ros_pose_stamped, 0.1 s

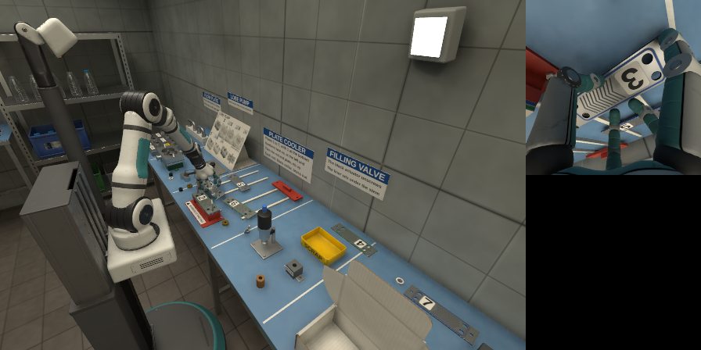R 436 373 28, 31 5 -95, 94 14 32, 49, tips 0 -33 146, 89 -29 145, 18 28 146, -17 28 146, -90 -29 145. Base. Camera 153 -788 786, 39 77 -51, 89 -46 0
pose: {position: {x: 0.4359, y: 0.3727, z: 0.0277}, orientation: {x: 0.645, y: 0.747, z: 0.121, w: 0.105}}
gripper: {position: 0.0493}
thumb: {thumb_x: 0.0000, thumb_y: -0.0326, thumb_z: 0.1459}
index: {index_x: 0.0893, index_y: -0.0294, index_z: 0.1446}
middle: {middle_x: 0.0176, middle_y: 0.0276, middle_z: 0.1457}
ring: {ring_x: -0.0174, ring_y: 0.0275, ring_z: 0.1458}
little: {little_x: -0.0900, little_y: -0.0290, little_z: 0.1450}
base: {forward: 0.0000, left: 0.0000, turn_left: 0.000}

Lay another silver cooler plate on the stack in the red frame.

pose: {position: {x: 0.4291, y: 0.3711, z: 0.0484}, orientation: {x: 0.645, y: 0.747, z: 0.123, w: 0.106}}
gripper: {position: 0.0343}
thumb: {thumb_x: 0.0000, thumb_y: -0.0257, thumb_z: 0.1433}
index: {index_x: 0.0894, index_y: -0.0296, index_z: 0.1445}
middle: {middle_x: 0.0149, middle_y: 0.0212, middle_z: 0.1433}
ring: {ring_x: -0.0154, ring_y: 0.0221, ring_z: 0.1440}
little: {little_x: -0.0898, little_y: -0.0289, little_z: 0.1448}
base: {forward: 0.0000, left: -0.0002, turn_left: 0.000}
